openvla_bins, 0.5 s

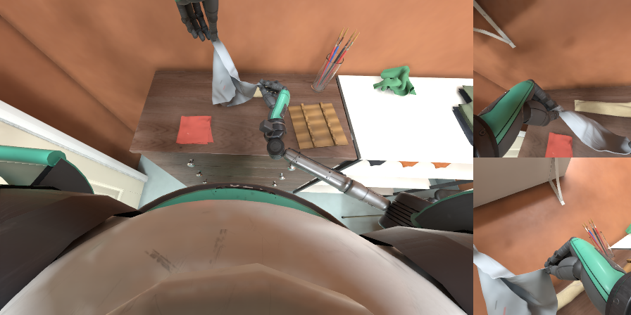R 85 -237 513, -51 -74 44, 73 -65 -23, 0, tips 14 42 126, 23 50 126, 5 50 126, -12 47 122, -27 49 109. L -64 -323 404, 9 26 96, 49 83 -27, 0, tips 14 -37 125, 22 -48 125, 4 -48 125, -12 -47 122, -28 -49 109. Base. Head 6 66. Camera 721, 0 -38 -92

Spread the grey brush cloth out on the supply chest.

134 123 121 135 144 91 0 128 128 128 128 128 128 128 127 128 128 128 128 128 128 128 117 139 146 129 140 167 0 128 128 128 128 128 128 128 128 128 128 128 128 128 128 128 128 128 128 128 128
